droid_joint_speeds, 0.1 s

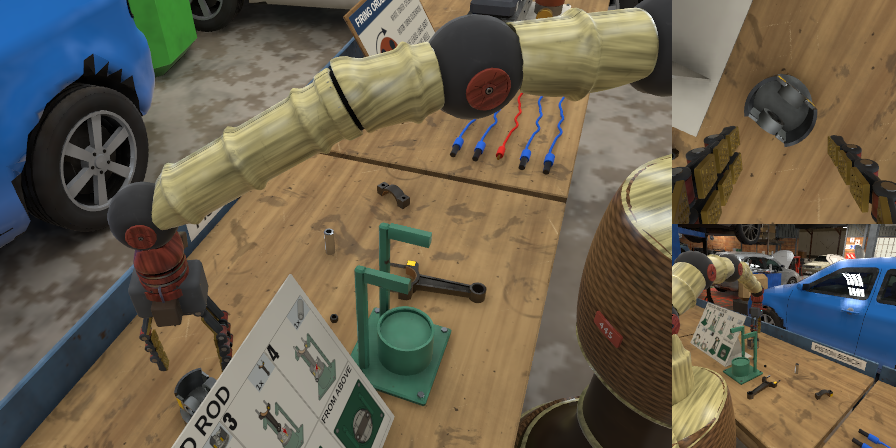R joints 9 64 16 36 0 64 -87, 846 -135 109, 0 0 -100, 98 -22 0, 82. Torso joints 302. Base. Camera 766 448 814, -20 -73 -65, -95 30 -5

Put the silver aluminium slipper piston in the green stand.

[-0.03, 0.00, 0.00, 0.03, 0.00, -0.03, -1.75, 0.38, 0.000, 0.000, 0.000, 0.00]
